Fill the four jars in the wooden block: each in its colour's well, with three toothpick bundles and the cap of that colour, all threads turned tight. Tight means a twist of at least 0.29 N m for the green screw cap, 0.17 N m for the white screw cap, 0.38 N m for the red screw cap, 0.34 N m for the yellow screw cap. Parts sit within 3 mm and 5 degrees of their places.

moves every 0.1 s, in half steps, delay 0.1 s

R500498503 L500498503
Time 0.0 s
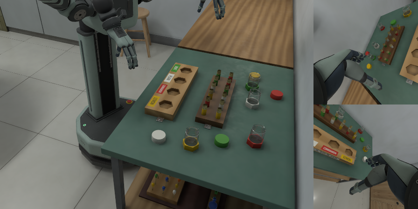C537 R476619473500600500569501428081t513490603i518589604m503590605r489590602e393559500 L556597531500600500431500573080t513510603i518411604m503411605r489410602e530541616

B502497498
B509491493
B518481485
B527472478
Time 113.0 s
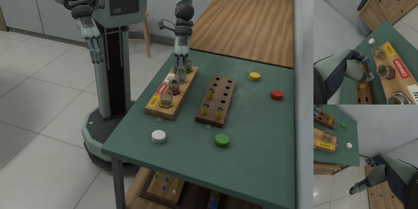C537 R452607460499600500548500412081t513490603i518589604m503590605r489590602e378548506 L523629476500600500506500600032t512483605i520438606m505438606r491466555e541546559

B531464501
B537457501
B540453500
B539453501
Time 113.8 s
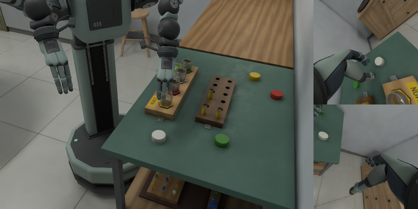C537 R435608417500600501548501412081t513490603i518589604m503590605r489590602e363548465 L506630434500600501505499600032t512483605i520438606m505438606r491466555e525546518

B508491500
hold
hold
hold
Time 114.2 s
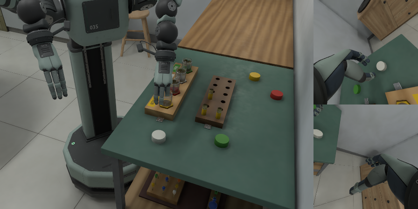C537 R435607415500600500548500412081t513490603i518589604m503590605r489590602e362547463 L506630432500600501505499600032t512483605i520438606m505438606r491466555e524546516

hold
hold
hold
hold
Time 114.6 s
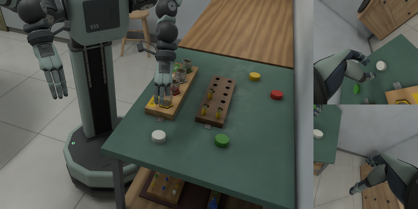C537 R434608414500600501548501412081t513490603i518589604m503590605r489590602e362548462 L505630431500600501506499600032t512483605i520438606m505438606r491466555e524546515

hold
hold
hold
L513502511500496500500
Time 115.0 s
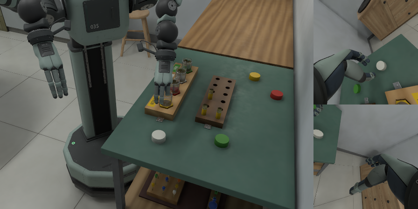C537 R434608415500600500548501412081t513490603i518589604m503590605r489590602e361548462 L506630432500600501505499600032t512483605i520438606m505438606r491466555e524546515

L529506526500492500500
L556508546500486500500
L578514562500482500500
L589516571500478500500
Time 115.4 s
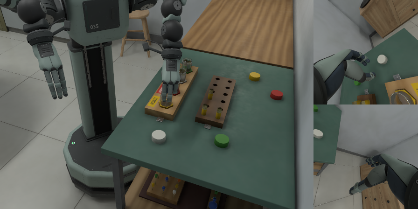C537 R434608415500600501548501412081t513490603i518589604m503590605r489590602e362548462 L516632439500600501496499600032t512483605i520438606m505438606r491466555e530545522

L593518573500476500500
L595518574500476500500
L595518574500476500500
L593518573500476500500e546514563
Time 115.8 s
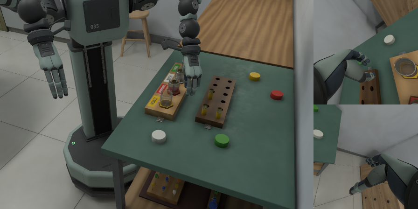C537 R435608415500600501548501412081t513490603i518589604m503590605r489590602e361548462 L536636455500600501479499598032t512483605i520438606m505438606r491466555e540545535

L593518573500476500500e543518562
L585518569502478499500e537518557
L574520560502480499500
L547526537500488500500
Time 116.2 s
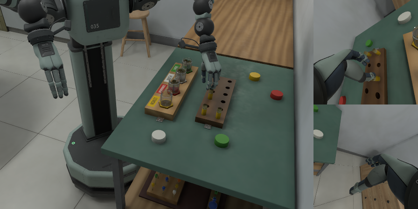C537 R435608415500600500548501412081t513490603i518589604m503590605r489590602e362548462 L554640469500600501463499593032t512483605i520438606m505438606r491466555e548549548

L523528518500494500500
L505518506
L500506503
L498498501499500498500
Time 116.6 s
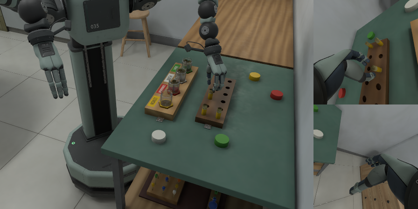C537 R435608415500600501548501412081t513490603i518589604m503590605r489590602e362548462 L557645471499600501461499592032t512483605i520438606m505438606r491466555e550551548

L498498501
hold
hold
hold
hold
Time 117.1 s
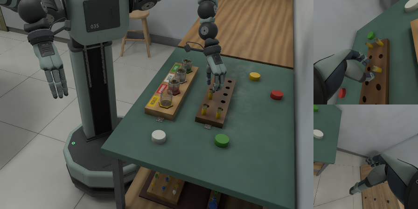C537 R435608415500600501548501412081t513490603i518589604m503590605r489590602e362548462 L557644471500600501461499592032t512483605i520438606m505438606r491466555e550551548

L497498500
hold
hold
hold
L500506503t500496500i500504500m500504500
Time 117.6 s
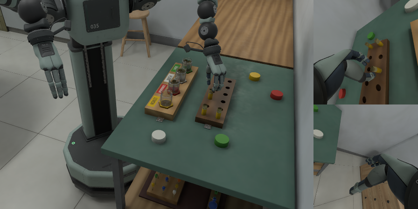C537 R435608415500600501548501412081t513490603i518589604m503590605r489590602e362548462 L556644470500600501461499592032t512483605i520438606m505438606r491466555e550551548

L500512500t500495500i500506500m500506500
L500516500t500495500i500506500
L500514500t500495500i500506500m500506500
L500510503t500496500i500506500m500506500
